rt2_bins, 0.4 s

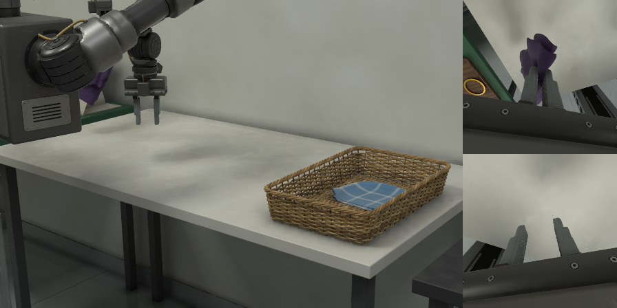R 398 -51 137, 0 0 -100, 73 -68 0, 40. L 487 310 329, 0 0 -100, -41 -91 0, 8. Base. Camera -619 -1631 590, 61 74 -29, 76 -64 -2

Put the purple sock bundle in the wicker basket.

0 128 127 128 128 128 128 161 128 127 128 128 128 128 240 124 128 100
